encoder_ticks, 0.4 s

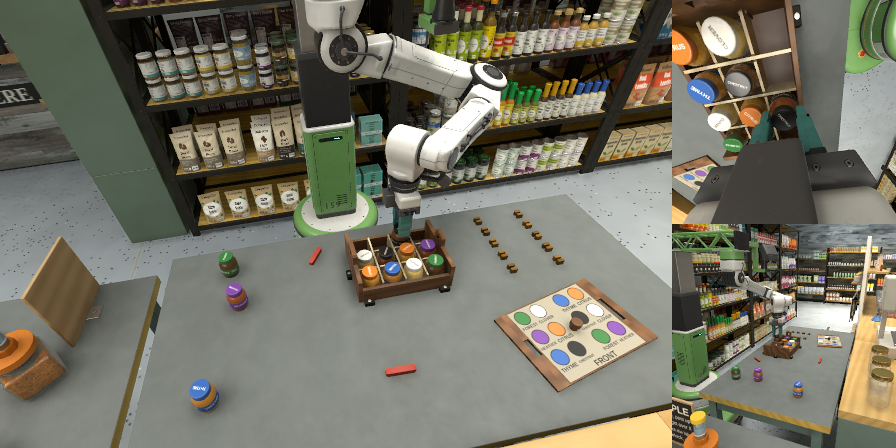R joints -88 71 107 132 -65 -91 44, 584 85 91, 0 0 -100, -100 1 0, 35. Torso joints 506. Base. Camera 1214 -148 689, -75 9 -66, 17 98 -7
1050,2855,3261,3545,1307,1015,2547,35,506,0,0,2048

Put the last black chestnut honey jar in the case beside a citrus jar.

1044,2841,3294,3526,1340,1035,2559,50,506,0,0,2048
